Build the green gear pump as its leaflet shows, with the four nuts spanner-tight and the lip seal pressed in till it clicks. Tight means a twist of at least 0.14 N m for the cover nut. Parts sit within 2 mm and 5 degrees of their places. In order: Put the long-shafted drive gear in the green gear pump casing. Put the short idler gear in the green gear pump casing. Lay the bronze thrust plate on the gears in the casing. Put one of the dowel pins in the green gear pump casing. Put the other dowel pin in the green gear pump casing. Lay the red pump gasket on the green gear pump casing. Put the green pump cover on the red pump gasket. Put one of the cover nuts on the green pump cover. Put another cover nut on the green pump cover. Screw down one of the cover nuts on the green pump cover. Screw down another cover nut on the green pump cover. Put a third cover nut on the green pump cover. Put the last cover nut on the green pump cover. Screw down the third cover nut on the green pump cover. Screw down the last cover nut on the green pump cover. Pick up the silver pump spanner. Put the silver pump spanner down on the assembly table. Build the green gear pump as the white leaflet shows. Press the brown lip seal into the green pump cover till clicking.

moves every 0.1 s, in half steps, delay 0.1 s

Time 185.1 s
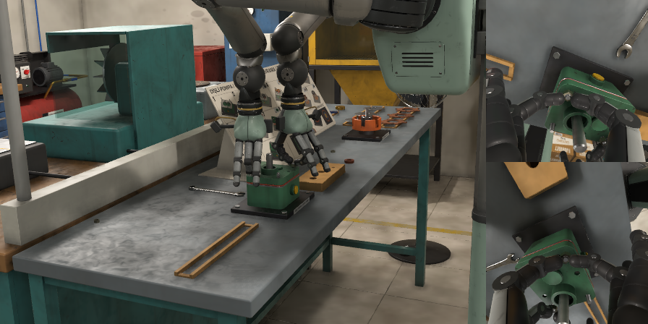C514 R530602639500600500570500429007t500486629i523586641m500510630r477586641e559502700 L503604626500600500515499599007t500514629i523412640m500489630r477414641e488491565

R502500499500496500500t500504498i500496502m500495498r500497502 L502500496500496500500t500496498i500499500m500506497r500504502
R502500499500486500500t500501499i500502499m500498499r500502499 L503500497500486500500t500499499m500502499r500498499
R502500499500466500500t500499500i500504497m500501500r500504497e498490501 L503500497500466500500t500501500m500499500r500495497
R502500499500430500500 L503500497500430500500
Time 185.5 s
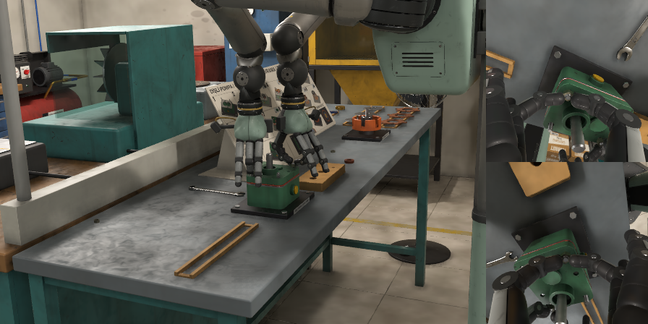C514 R530603639500600500576500434007t500485629i523583643m500510630r477583643e559502700 L504604625500600500507500600007t500514629i523412640m500489630r477417643e488491565

R502500499500408500500t500498500m500501500 L502498499500410500500t500501500m500499500e495524494
R502498499500438500500m500502500 L500498497501438502500t500501500m500498500
R503498497500480500500t500497500i500501500m500503500r500501500 L500500497501478502500t500503500m500497500
Rt500498500i500503499m500503500r500504498 Lt500503500
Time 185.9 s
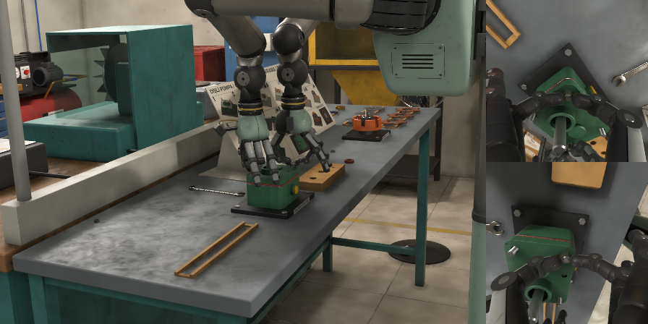C514 R530603640500600500597500477011t500484629i523585641m500512630r477585641e559500699 L504604625500600500460500592010t500516629i523412641m500488630r477414641e487495564

Rt500499500i500510494r500509495 L502498499t500503500
R500498497500488500500t500504500i500516489m500498501r500516488 L502498499500490500500t500497500i500486489m500502501r500484488
R500500500500446500500t500502500m500499500r500513490 L503498500500446500500t500497499m500502499r500484489
R500500500500412500500t500506498i500505496m500493497r500505496e496484495 L503498500500412500500t500492496i500492494m500510494r500491494
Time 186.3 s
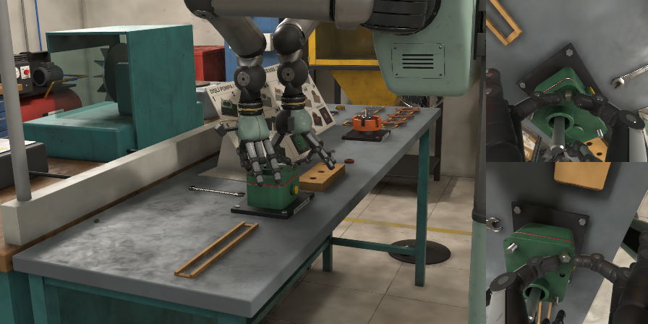C514 R530603639500600500599500487012t500484629i523598633m500513631r477597634e559500699 L504604625500600500452500587012t500517629i523405636m500487631r477406635e487496563

R502498499500426500500t500507496i500497503m500490494r500496503 L503498500502428499500t500497500i500495496m500502500r500495496
Rt500504498i500495504m500495497 L502498499500466500500t500498499i500498498m500504499r500499499
R503498497501528502500t500504498i500495504m500494497r500494504 L502498496500528500500t500493497i500501501m500512494r500503502
R503498497501576502500t500505498m500493497r500495504 L502498496500576500500t500489493i500505504m500519487r500506505
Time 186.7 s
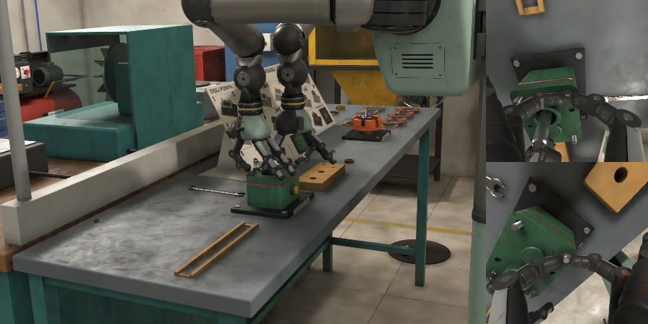C514 R530603640500600500597500525008t500486628i523597634m500511629r477596634e558497699 L504604626500600500422500562007t500514628i523399631m500489630r477399630e486500563

R503498497500596500500i500496503m500492496 L500500497498596501500t500490494i500507506m500517489r500506505e506468511
R503500497500596500500t500507497i500496503m500491496r500496503e501514502 L500500497498598501500t500489494i500507505m500516490r500506505
R503500497500600500500i500496503m500490495r500495503 L500500497498600501500t500491495i500507505m500515492r500507505
R503500497500590500500t500508496i500496503m500490494r500495503 L500500497500590500500t500492495i500507504m500513492r500507505
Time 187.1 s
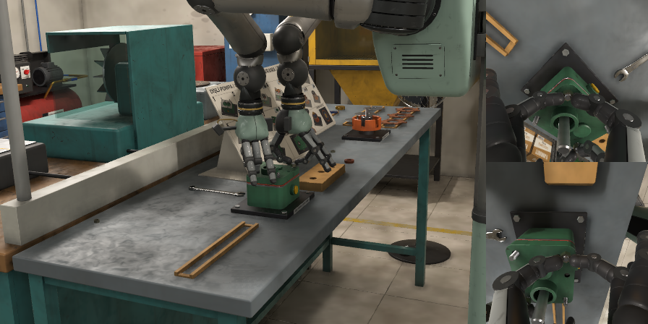C514 R530603639500600500590500456007t500486629i523593637m500510630r477591638e558500699 L504604625500600500482500598007t500514629i523407637m500489630r477406636e487494564

R502500499500552500500i500495503m500489493r500493504 L500500497500552500500t500493496i500507504m500511493r500507504
R502500499500518500500m500491495r500493504 L500500497500518500500t500494497i500506504m500510495r500507504
Rt500507496i500496502m500492495r500493504 Li500507504m500509495
Rt500506497i500495503m500492496r500494503 Lt500495497i500505503m500508495r500506503
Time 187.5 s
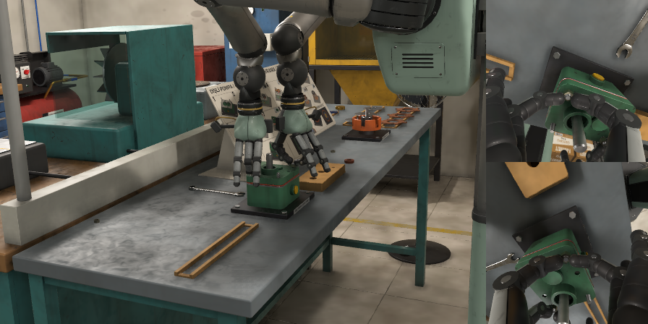C514 R530603639500600500570500429007t500486629i523587640m500511630r477584642e559502700 L503604626500600500515500599007t500514629i523415642m500490630r477415642e488490566

R503500497500496500500t500504498i500497502m500495497r500497501 L502500496500496500500t500497498i500501500m500505497r500503502
R503500497500486500500t500501499i500501500m500498499r500502499 L503500497500484500500t500499499i500497499m500502499r500499500
R503500497500468500500t500499500i500503498m500501500r500504498 L503500497500466500500t500501500i500496498m500499500r500497498
R503500497500430500500e496488495 L503500497500430500500
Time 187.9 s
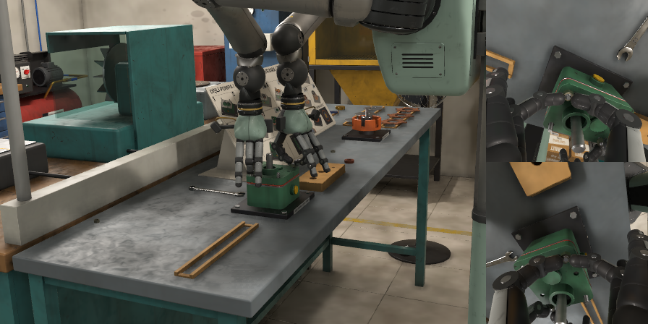C514 R530603639500600500576500435007t500486629i523586642m500511630r477581644e559502700 L504604625500600500507500600007t500515629i523415642m500490630r477416643e488491565

R502500499500408500500t500499500m500502500 L502500499501408502500t500501500m500498500
R502498499500438500500t500499500m500502500 L502498499501438502500t500501500i500501500m500498500
R502498496500478500500t500497500m500503500 L502498499500478500500t500503500i500501500m500497500r500499500
Rt500497500 Lt500503500i500501500
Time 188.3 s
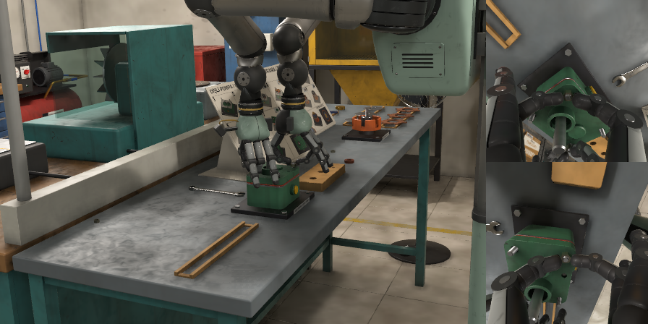C514 R530603639500600500597500477011t500484629i523587640m500512630r477583643e559500699 L504604625500600500460500592010t500516629i523420646m500488630r477415642e487495564

R502500499t500498500i500502499m500502500r500503499 Lt500501500i500489493m500498500r500492495
R500500500500490500500t500504500i500515489m500498501r500520487 L502498499500490500500t500497500i500474482m500502500r500483488
R500498500500448500500t500503499m500498499r500518487 L502498499501448502500t500498500m500501500
R500498500500412500500t500508496i500507495m500490494r500509493e497482497 L502500499503414500500t500494498i500484488m500507497r500494495
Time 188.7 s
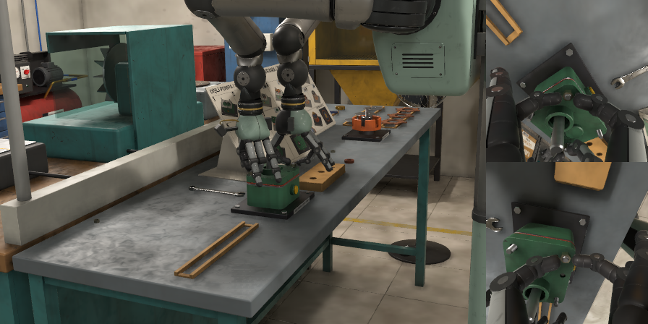C514 R530603639500600500599500486012t500484629i523596635m500514631r477595636e558500699 L504604625500600500452500588012t500516629i523410639m500487630r477403634e487496564

R503498500500426500500t500503500i500504496m500498500r500504496 L504500499502426499500t500498500i500492493m500501500r500497497
R503498497500468500500t500503499i500501499m500495499r500504497 L502498499500466500500t500499500m500501500
R503498497500526500500t500508496i500498501m500487493r500502498 L503498497500526500500t500495497i500498498m500509495r500498498
R503500497500574500500t500512492i500496503m500481487r500498502 L503498497500576500500t500490494i500501501m500516490r500502501e506474511
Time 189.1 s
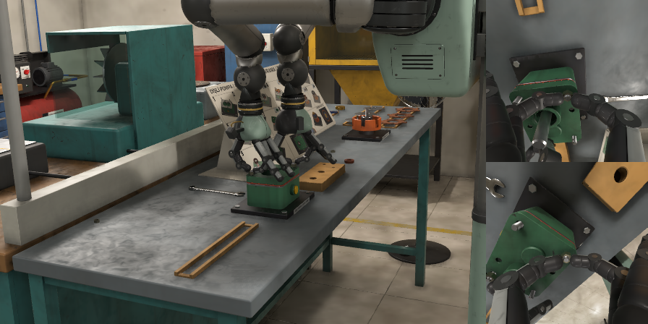C514 R530603640500600500597500524008t500486629i523599632m500511630r477599632e558497699 L504604626500600500422500563008t500514629i523402633m500489630r477401632e486500562

R503500497501596502500t500510493i500494504m500484489r500494505 L500498497498596501500t500489493i500504503m500517489r500505504
R503500497501600502500t500511494i500496503m500484490r500494505 L500498497498600501500i500505504m500516490r500505504
R503500497500596500500t500509495i500498501m500486492r500494505 L500498497500596500500t500490494i500506504m500515491r500503502
R502500499500588500500t500508495m500487493r500495504e503512503 L500500497500586500500t500491495i500506504m500513493r500502502
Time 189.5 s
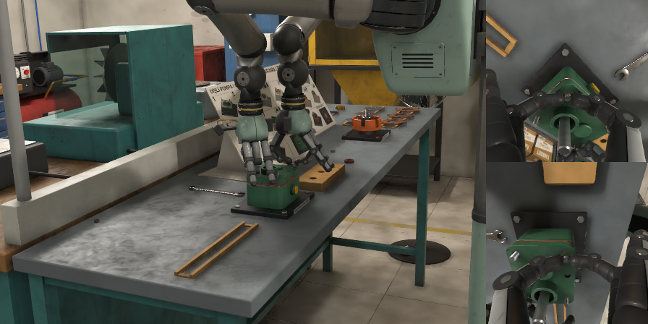C514 R530603639499600500593501464007t500486629i523590639m500511630r477595636e559500699 L504604626500600500474500596007t500514629i523406636m500489630r477408638e487494564

R502500499500552500500t500507496i500501500m500489494 L500500497500552500500t500492495m500512493r500502501
R502500499500516500500m500490494 Lt500492496i500505503m500511494r500502501
Rt500506497m500491495r500499501 L500500497500502500500t500493496i500505503m500510495
Ri500499500 Lm500509495
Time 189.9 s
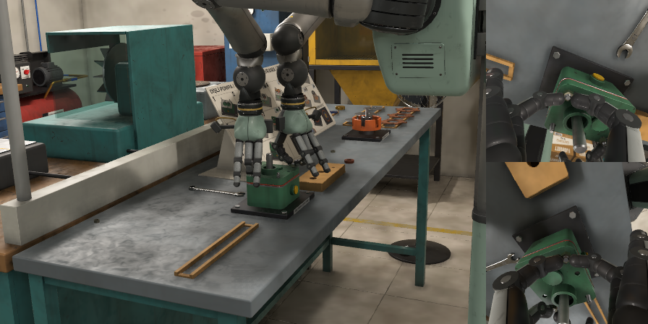C514 R530603639500600500571500429007t500486629i523588641m500511630r477588640e559502700 L504604626500600500515500599007t500514629i523413641m500489630r477414642e488491565

Rt500505497i500497501m500492496 Lt500494497i500504502m500509496
R503500497500498500500t500504498i500498501m500494497 L500500497500496500500t500496498i500502501m500506497r500497498
R503500497500486500500t500501499i500501499m500498499 L503500497500486500500t500499499i500499500m500502499r500499499
R503500500500466500500t500499500i500502499m500501500 L503500497500466500500t500501500i500498499m500499500r500499500
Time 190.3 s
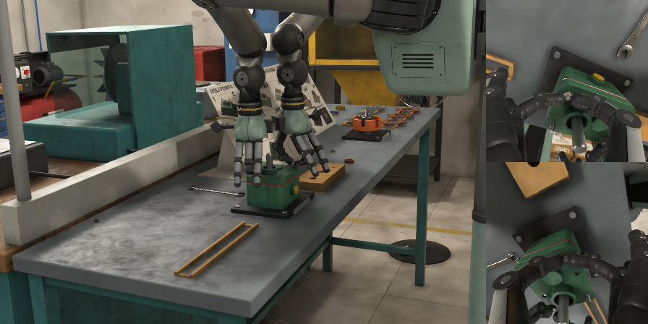C514 R530603639500600500572500430007t500486629i523586641m500511630r477589640e559502700 L504604625500600500512500599007t500514629i523417643m500490630r477416643e488491565

R503500500500430500500i500502499 L503500497500430500500
R502500499500410500500t500499500m500501500 L502498499501410502500t500501500m500498500
R502498499500438500500t500498500m500502500e497486497 L502498499501440502500t500501500m500498500
Rt500497500m500503500 L502500499500478500500t500503500i500497498m500497500r500497498
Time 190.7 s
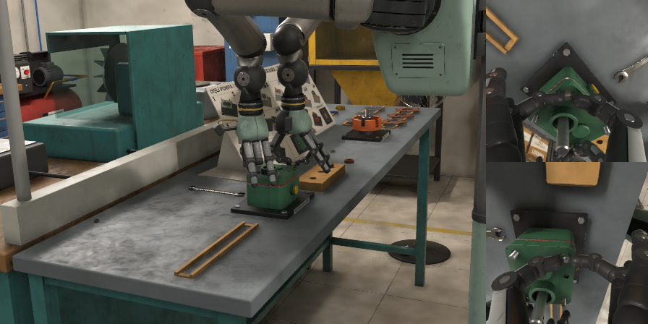C514 R530603640500600500596500473010t500484629i523588640m500512630r477589640e559501700 L504604626500600500464500593009t500515629i523415642m500488630r477416643e487495564

R502498496t500497500 Lt500502500i500491494m500497500r500490494
Rt500499500i500506496m500502500r500506496 Lr500491494
Ri500510493r500507495 Li500490493r500490493
Rt500501500i500513490r500513490 L502498499t500499500i500489491r500489491
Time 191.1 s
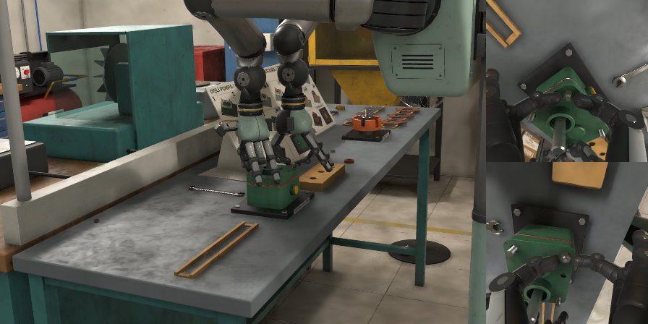C514 R530603640500600500597500477015t500482629i523591638m500515630r477591638e559499699 L504605625500600500460500592014t500517629i523407637m500485630r477407637e487496564

R502500499500468500500t500505500m500497500 L502498499500470500500t500495500m500503500e497502497
R500500500500420500500t500503499m500497499 L502498499503422500500t500498499i500495496m500502499
R500498500500416500500t500506497i500499500m500491495r500501499 L503498500503416500500t500493497i500502502m500510495r500499499
R503498497500442500500t500503499i500497502m500496498r500499501 L503498497500442500500t500498501i500499500m500502501r500497497
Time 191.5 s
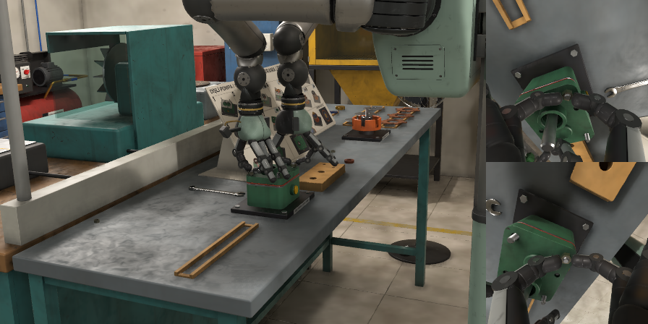C514 R530603640500600500599500514010t500485628i523602630m500512630r477600631e559498699 L504604626500600501430500571010t500515628i523398629m500487629r477400632e486498563

R503498497500498500500i500496504m500497499 L503498497500498500500t500498499m500503499r500498498
R503498497500556500500t500503499i500496503m500496499r500499500e499506498 L502498496500556500500t500493496i500502501m500511494r500500499
R503500497500588500500t500504498i500495504m500495498r500499501 L502500496498588501500t500488491i500506505m500518487r500503503
R502500496500598500500t500505497i500496503m500494497r500498501 L500500497498598501500t500489493i500508506m500516490r500505504
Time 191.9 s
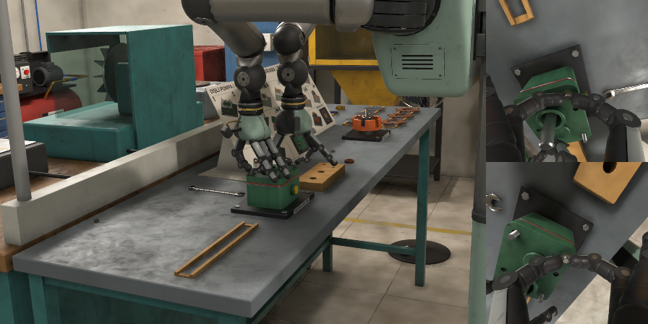C514 R530603640500600500600500501008t500486629i523597634m500511629r477598633e559498699 L504604626500600500439500579007t500514629i523401633m500489629r477403634e486498562

R502500496500600500500t500506497i500496503m500493497r500496503 L500498497498600501500i500506504r500505504e507470512
R502500496501598502500i500496503m500492496 L500498497500598500500t500490494i500503502m500514492r500505504
R500500497501572502500t500507497i500495503r500494504 L500500497500572500500t500491495i500501500m500513493r500504503
R502500499500532500500t500508496i500495503m500490495r500494504 L500500497500532500500t500492495m500512493r500503502
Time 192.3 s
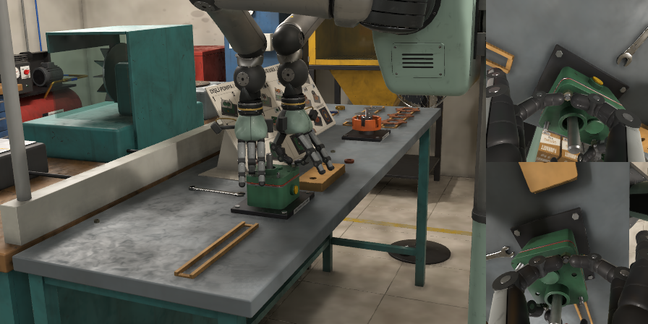C514 R530603639500600500576501435007t500486629i523592638m500511629r477594636e559502700 L504604626500600500507500600007t500514629i523413641m500489630r477409638e487492565

Ri500495503r500494504 Lt500493496m500510494
Ri500494503m500489494r500493504 Lm500509495
Ri500494503 Lt500494497r500501501
R503500497500490500500t500504498i500499501m500495497r500499501 L500500497500490500500t500497498i500498499m500504498
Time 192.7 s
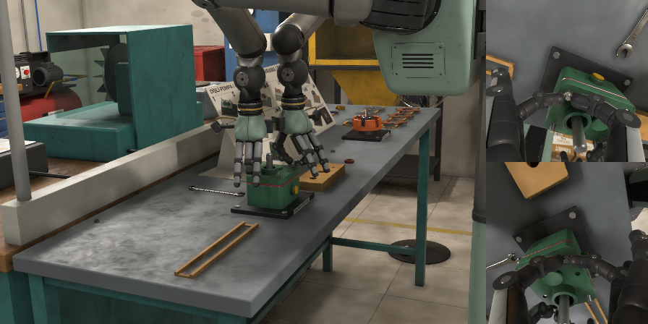C514 R530603639500600500570500429007t500486629i523585641m500511630r477586641e559503700 L504604626500600500515499599007t500514629i523416643m500489630r477411640e488491565

R502500499500478500500t500499500i500504498m500499500r500504498 L502500496500478500500t500501500i500499500m500501500r500500499
R502500499500448500500m500501500e496486495 L502500496500450500500m500499500
R502500499502412499500t500499500 L503500497500412500500t500501500r500498499
R502500499500420500500t500498500m500502500 L502498499500420500500t500501500m500498500
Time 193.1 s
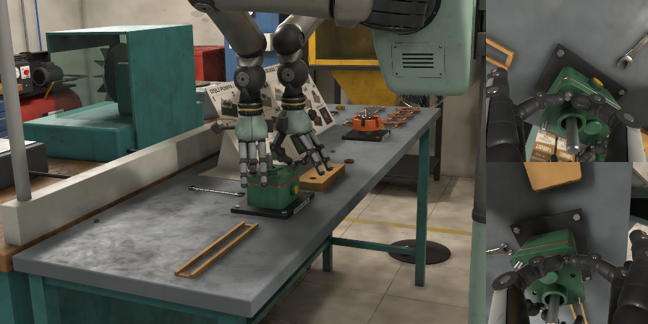C514 R530603640500600500588500452009t500485629i523587640m500511630r477589640e559501700 L504604625500600500486500599008t500515629i523415643m500489630r477414642e487493565

R502498496500462500500t500498500m500502500 L500498497501462502500t500502500i500498499m500497500
Rt500497500m500503500 Lt500503500i500497498r500495497
R502498499t500498500m500502500 L504498499500500500500t500502500i500493496m500498500r500495497
R502498499500500500500t500499500i500506496r500506496 Li500493495r500492494
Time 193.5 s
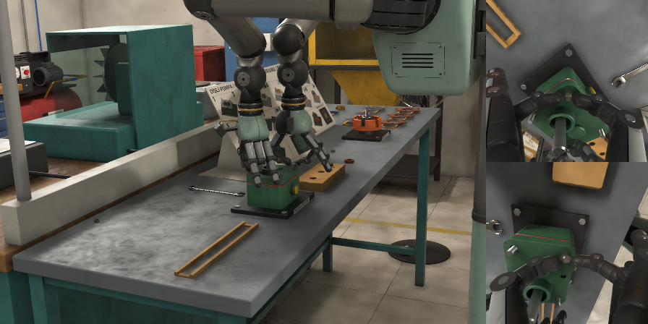C514 R530603639500600500597500477013t500483629i523588640m500514630r477589640e558500699 L504604625500600500460500592013t500517629i523413642m500486630r477410640e486496563

Ri500510493r500509493 Li500492494m500499501r500492493
Rt500501500i500514490m500501501r500512490 Lt500499500i500487490
R502500499500470500500t500505500m500497501 L502500499500470500500t500495500m500503501r500491492
R502500499500422500500t500502499i500505496m500498499r500505496 L502500499502422499500t500497499i500494495m500503498e496518493
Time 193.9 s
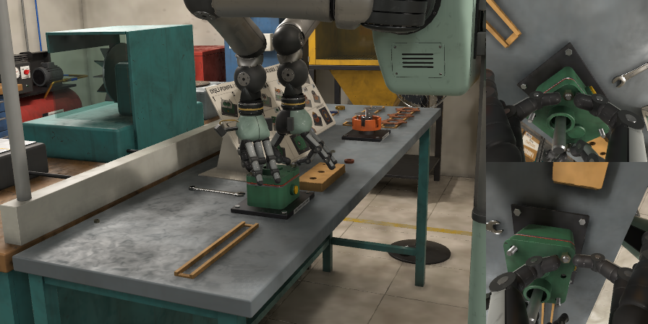C514 R530603640500600500598500481014t500483629i523600632m500515630r477599632e558500699 L504604625500600500457500590014t500517629i523402633m500485631r477406636e487496564

R502498499500416500500t500507496i500498502m500489494r500498502e497484497 L500498500503414500500t500493496i500502501m500511493r500495495
R502498499500442500500t500503498i500496503m500495497 L500498497501442502500t500501500i500499499m500502500r500494494
R502498499500498500500t500503499m500498499r500495504 L502498499500498500500t500498499i500500499m500504499r500495496
R503500497500556500500i500498502m500497499r500495504 L502500499500556500500t500498499i500502502r500496497
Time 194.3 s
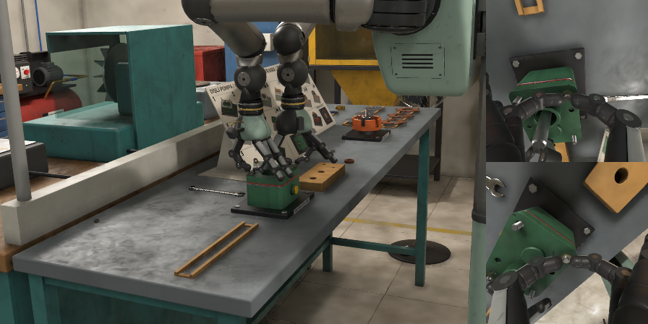C514 R530603640500600500596500528008t500486628i523600632m500511629r477600631e558497699 L504604626500600500420500560008t500514628i523400631m500488629r477404635e486499563

R503500497500588500500t500504499i500496503m500495498r500496503 L502498499498588501500t500496498i500504504m500506497r500499499
R502500496500596500500r500496503 L500498497498598501500t500495498m500507497r500502501
R502500496501598502500t500505498i500497502m500494497r500497502e500512503 L500498497499598498500i500505504r500503502
R502500496501598502500t500506498i500496502m500492497r500496503 L500500497499598498500t500494498i500502502m500509496r500505504
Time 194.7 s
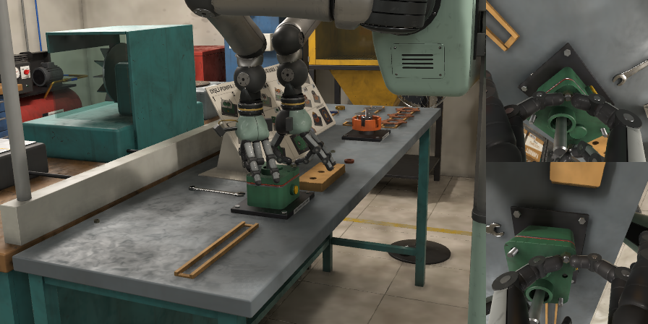C514 R530603639500600500593500464007t500486628i523595636m500511629r477594636e559500700 L504604625500600500473500596007t500514628i523402634m500489630r477403633e487495564

R502500499500572500500t500506497i500496503m500492496r500496503 L500500497500572500500t500493497i500502501m500510495r500507505
R502500499500534500500t500507497i500495503m500491496r500496503 L500500497501532502500i500502502m500511494
R502500499500508500500t500508496i500495503m500490495r500496503 Lt500492496i500503502m500512493r500506504
Ri500495503m500489494r500496502 L500500497500500500500t500493496i500502502m500511494r500507504
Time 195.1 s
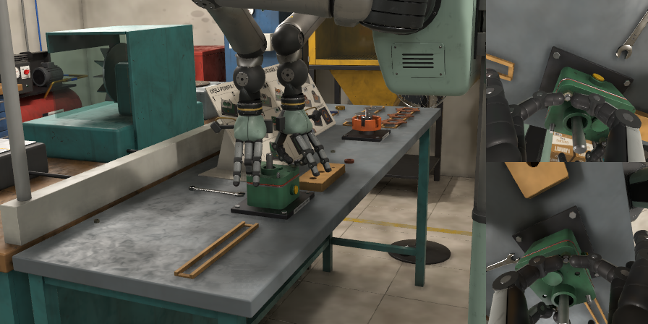C514 R530603639500600501570501429007t500486629i523590639m500511629r477590639e559502700 L503604626500600501515499599007t500514629i523407637m500489630r477409638e488491565

Rt500509495i500494503m500488493r500497502 Li500503502m500510495r500507504
Ri500494503m500488494r500497502 Lt500494497i500504502m500509495r500506503
R503500497500492500500t500504498i500499501m500494497r500499500 L502500496500492500500t500497499i500501500m500504498r500500501
R503500497500478500500t500499500i500504498m500499500r500501499 L503500497500480500500t500501500i500496497m500501500r500496498
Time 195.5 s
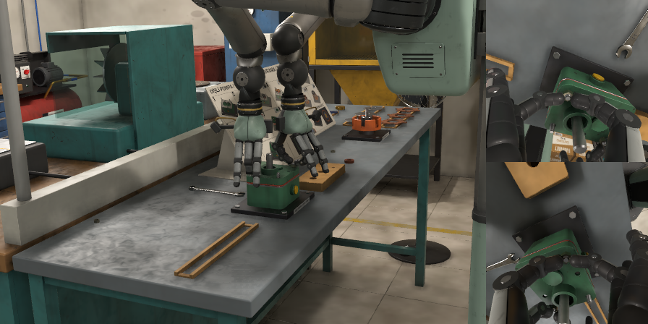C514 R530603639500600500570500429007t500486629i523584642m500511629r477587641e559502700 L503604626500600500515499599007t500514629i523412641m500489630r477416642e488491565

R502500499500448500500m500501500 L503500497500448500500i500495497m500499500
R503500500500410500500t500499500e499484498 L503500497500410500500t500501500r500497497
R502500499500418500500t500499500m500502500 L502500499500418500500t500501500i500495497m500498500r500497498
R502498499500460500500t500498500m500502500r500501500 L502500499500460500500t500502500m500498500
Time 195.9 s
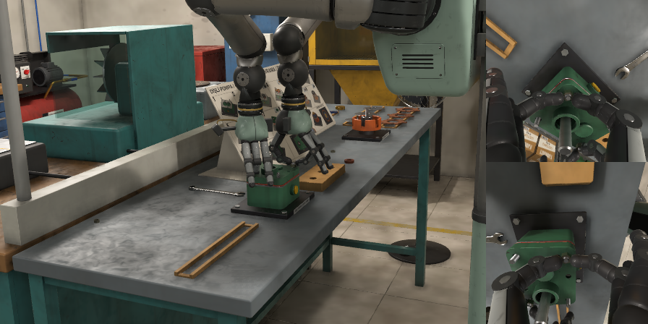C514 R530603640500600500592500460009t500485629i523587640m500512630r477587640e559501700 L504604625500600500476500597009t500515629i523411640m500489630r477415643e487495564

Rt500497500m500502500 Lt500503500m500497500r500497498
Rt500498500i500501499r500501500 L502498499t500503500r500496497
R502500499500500500500t500501500i500513491m500501501r500511492 Lt500499500i500492494m500500501r500488492
R502500499502468499500t500505500i500515489m500497501r500514489 L502498499501470502500t500495500i500488490m500504500r500482486
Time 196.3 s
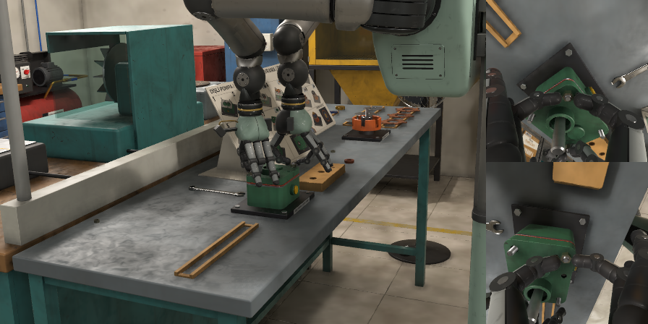C514 R530603640500600500597500477013t500483629i523588639m500514630r477589640e559500700 L504605625501600500459500591014t500518629i523409639m500486630r477415643e487496564

R502498499502422499500t500503499i500511492m500497499r500510492 L503498500501422502500t500495498i500490492m500506497r500485488
R502498499500416500500t500504498i500501500m500494497r500502498 L504498499501416502500t500498500i500493494m500501500r500490491e499520498
R503498497500442500500t500502499i500496503m500497498 L502498499501444502500t500499499m500502499
R503498497500496500500t500504499i500497503m500496499r500497503e496494495 L502498499500496500500t500495498i500501500m500509496r500497497
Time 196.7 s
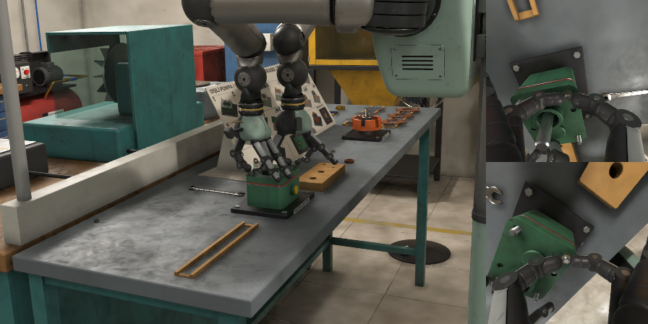C514 R530603640500600500597500524008t500485628i523601631m500511629r477599632e558498699 L504605626499600500423499563008t500514629i523399631m500488630r477403634e486499563

R502498496500556500500m500496498r500495504 L500498497499554498500t500491495i500505504m500515491r500501500
R502500496500588500500t500505498i500501499m500495498 L500498497500588500500t500491494i500506505m500516490r500503503
R503500497500596500500t500506497m500493496 L500498497500596500500t500491495i500506505m500515491r500504503
R503500497501598502500i500499500m500492496r500497502 L500500497498598501500t500492495i500506505m500513492r500503502
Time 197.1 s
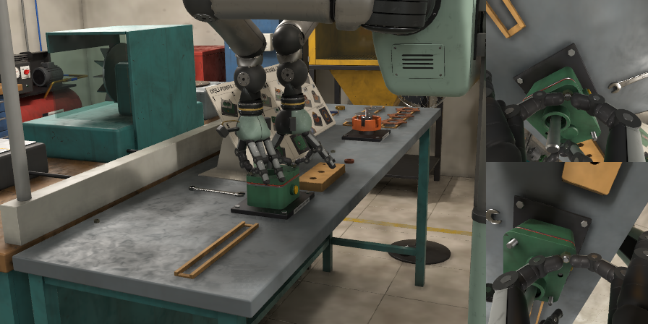C514 R530603640500600500599500483007t500486629i523596635m500511630r477595636e558499699 L504604626500600501455500589007t500514629i523403634m500489630r477406637e486497563

R503500497501598502500t500507497i500499500r500496503e501514502 L500500497498598501500t500493496i500507505m500512493r500503502e509470514
R503500497500574500500t500507496m500491495r500495503 L500500497500574500500i500507504m500511494r500504503
R503500497500534500500t500508496i500501500m500490495r500495504 L500500497500534500500t500494497i500504503m500510495r500504503
Ri500501500r500494503 Lt500495497i500505503m500509495r500503502
